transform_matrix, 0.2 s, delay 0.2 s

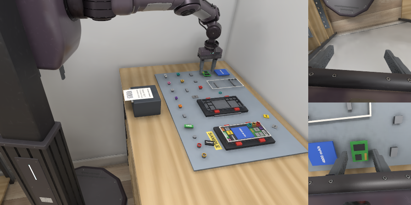R 465 -636 38, 0 0 -100, -28 96 0, 52. L 281 122 51, 0 0 -100, 0 100 0, 110. Base. Camera -590 -437 588, 80 6 -60, 9 -100 2
right matrix: -0.960 -0.280 0.000 0.465 -0.280 0.960 -0.003 -0.636 0.001 -0.003 -1.000 0.038; gripper: 0.052
left matrix: -1.000 0.000 -0.002 0.281 0.000 1.000 0.001 0.122 0.002 0.001 -1.000 0.051; gripper: 0.110
base: 0.000 0.000 0.000

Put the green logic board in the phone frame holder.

right matrix: -0.957 -0.289 -0.001 0.465 -0.289 0.957 -0.002 -0.636 0.002 -0.001 -1.000 0.027
left matrix: -1.000 0.000 -0.001 0.281 0.000 1.000 0.000 0.122 0.001 0.000 -1.000 0.051
